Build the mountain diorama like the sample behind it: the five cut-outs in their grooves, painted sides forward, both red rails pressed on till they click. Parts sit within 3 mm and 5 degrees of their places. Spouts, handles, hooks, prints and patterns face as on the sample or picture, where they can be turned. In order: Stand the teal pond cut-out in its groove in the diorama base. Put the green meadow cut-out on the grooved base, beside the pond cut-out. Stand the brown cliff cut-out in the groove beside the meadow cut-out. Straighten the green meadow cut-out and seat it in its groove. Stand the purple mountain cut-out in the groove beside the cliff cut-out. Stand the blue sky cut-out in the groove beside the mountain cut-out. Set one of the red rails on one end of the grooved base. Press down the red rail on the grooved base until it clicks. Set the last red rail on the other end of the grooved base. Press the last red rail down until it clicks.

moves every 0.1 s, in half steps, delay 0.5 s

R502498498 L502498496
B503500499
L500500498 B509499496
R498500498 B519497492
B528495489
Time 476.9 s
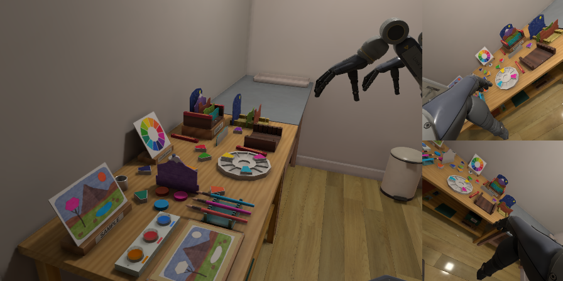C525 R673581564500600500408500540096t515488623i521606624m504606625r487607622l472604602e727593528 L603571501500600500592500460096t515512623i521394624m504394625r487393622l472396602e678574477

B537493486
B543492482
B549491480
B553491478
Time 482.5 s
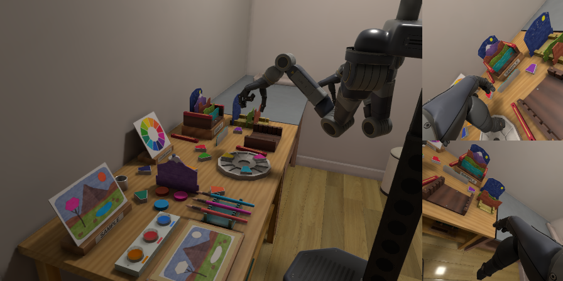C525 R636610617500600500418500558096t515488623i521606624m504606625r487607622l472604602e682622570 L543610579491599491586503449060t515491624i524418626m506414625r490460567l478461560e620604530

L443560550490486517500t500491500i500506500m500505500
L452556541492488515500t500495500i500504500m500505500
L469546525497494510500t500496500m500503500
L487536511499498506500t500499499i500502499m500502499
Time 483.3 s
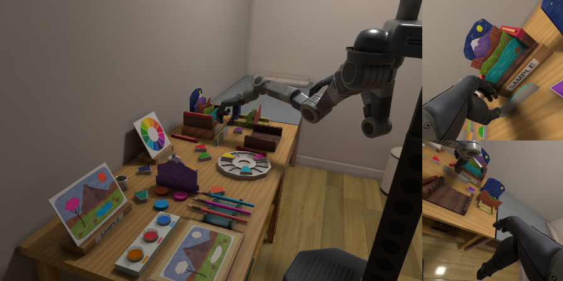C525 R636610617500600500418500558096t515488623i521606624m504606625r487607622l472604602e682622570 L518636600473592471592516465018t515470624i524438626m506437626r490460567l479461560e600594540

Lt499501501i500498501m500499501r500500501l500500501
L500498496i501496501l500500501
hold
hold
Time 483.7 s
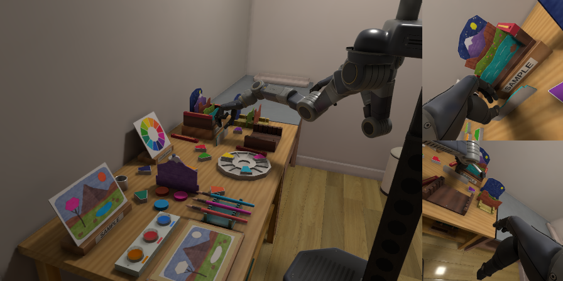C525 R636610617500600500418500558096t515488623i521606624m504606625r487607622l472604602e682622570 L518639601472591471592518465011t516466623i523441625m506439625r491460565l479461559e599593539

hold
hold
L500498496
hold
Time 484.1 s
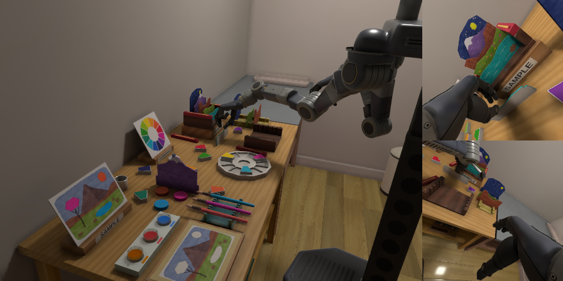C525 R636610617500600500418500558096t515488623i521606624m504606625r487607622l472604602e682622570 L518639601472591471592518465012t515466624i524439625m506439625r491460566l479461559e599593539

L500498496
hold
L500498496
hold
L502504498
L504514498
L502524498
L502534498
L500536498
L500530498
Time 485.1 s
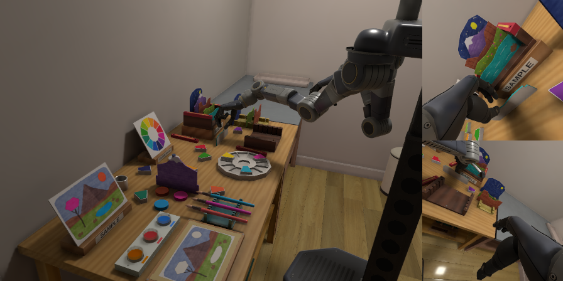C525 R636610617500600500418500558096t515488623i521606624m504606625r487607622l472604602e682622570 L518640601472591471592517465013t515467624i524439625m506439626r491460566l479461560e599594539

L500518498
hold
hold
Lt500496500i500503500m500504500
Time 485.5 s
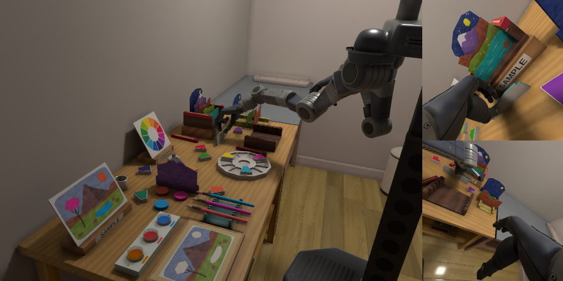C525 R636610617500600500418500558096t515488623i521606624m504606625r487607622l472604602e682622570 L518647601472591470592517465013t515467624i524439625m506439626r491460566l479461560e597594539

Lt500494500i500505500m500506500
hold
Lt500495500i500505500m500506500
Lt500495500i500505500m500506500
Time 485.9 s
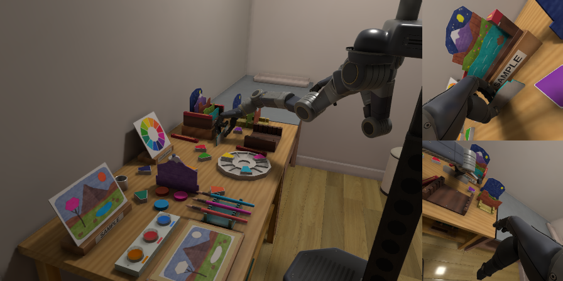C525 R636610617500600500418500558096t515488623i521606624m504606625r487607622l472604602e682622570 L518649601472591471592518465013t515467624i524439625m506439626r491460566l479461560e596593539

Lt500497500i500505500
Lt501497499i500501500m500502499
Lt501492497i499502499m500503498r500500499l500500499
L500500496t501487495i498503498m500504497r500500497l501500497
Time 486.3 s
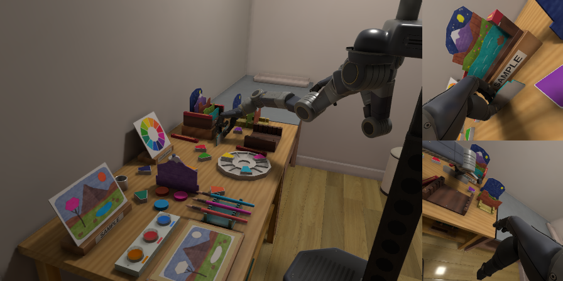C525 R636610617500600500418500558096t515488623i521606624m504606625r487607622l472604602e682622570 L518649601472591471592518465003t515462625i524444625m506444626r491460566l479461560e596593539

Lt501486495i498505497m500506496
Lr500500497
Li499506498m499507497r500500497l501500497
hold
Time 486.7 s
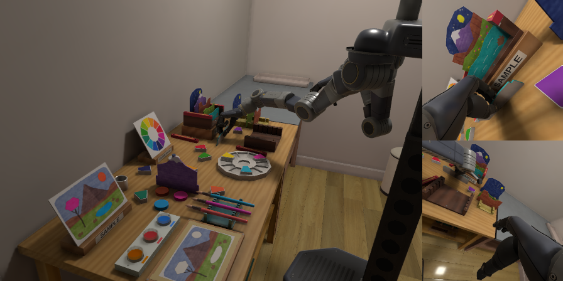C525 R636610617500600500418500558096t515488623i521606624m504606625r487607622l472604602e682622570 L518649601472591471592518465000t515461625i524446626m506446626r491460566l479461559e596593539

Lr499500497
Lr499500497l500500498
hold
L500486496500504498500r500499497l500499498
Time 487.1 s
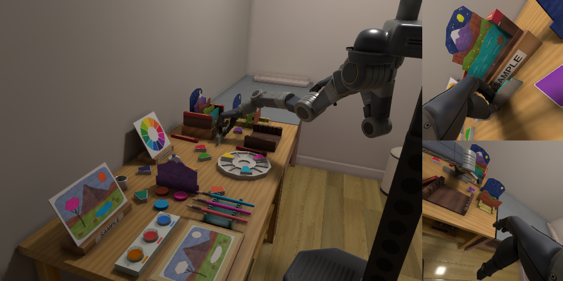C525 R636610617500600500418500558096t515488623i521606624m504606625r487607622l472604602e682622570 L518649601472591471592517465000t515459624i523445625m506446625r491460562l479461556e596594539

L502468496500506498500e520506500
L506442497500514500500e534514498
L510424497500522500500r500499499l500499499
L515428493498530500500
L519442492498536502500
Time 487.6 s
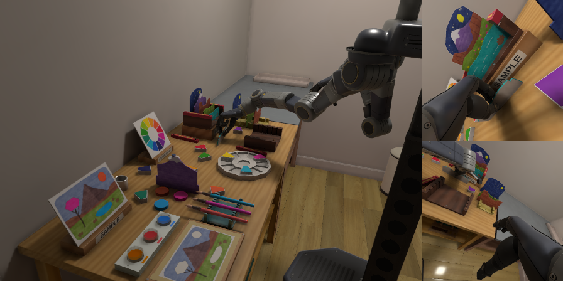C525 R636610617500600500418500558096t515488623i521606624m504606625r487607622l472604602e682622570 L518649601472591471592517465000t515460624i523446625m506447626r490460559l479461553e597594538

L523466492498538502500r499499499l500499499
L525484493498538500500
L527494493498538500500
L527496493498538502500
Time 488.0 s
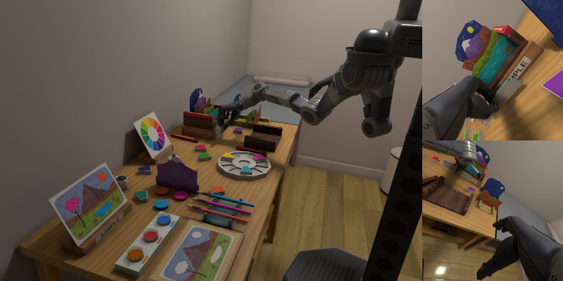C525 R636610617500600500418500558096t515488623i521606624m504606625r487607622l472604602e682622570 L519636601469592475587517454000t515460624i523446625m506447626r490459557l479459552e605598537

L527496493498538502500
L527496491498538500500
L527498491498538500500
L527498493500538500500
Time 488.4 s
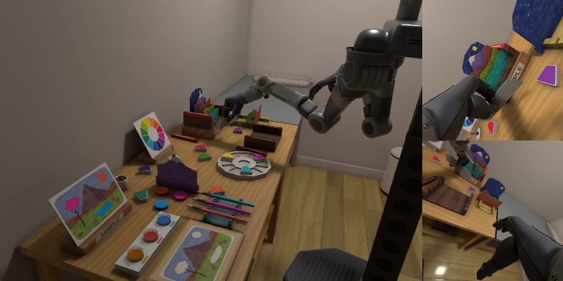C525 R636610617500600500418500558096t515488623i521606624m504606625r487607622l472604602e682622570 L524630600462591483570516431000t515460624i523446625m506447626r490458556l478458551e610605530

L527498493500538500500
L525498491498536500500e498510484
L525498493498536500500
L527498493498538500500
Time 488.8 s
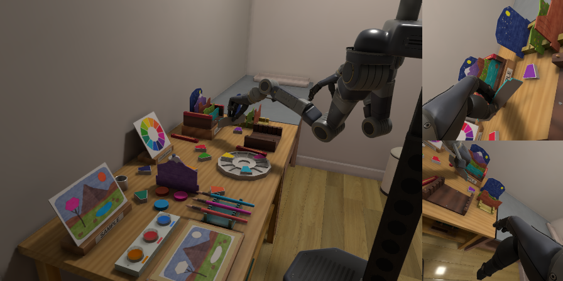C525 R636610617500600500418500558096t515488623i521606624m504606625r487607622l472604602e682622570 L530629599458590493548515413000t515460624i523446625m506447626r490458556l478458551e612610524

L525496493498538500500t500488496r500499500
L525496493498538500500
L527496493500538500500
L525498491500538500500
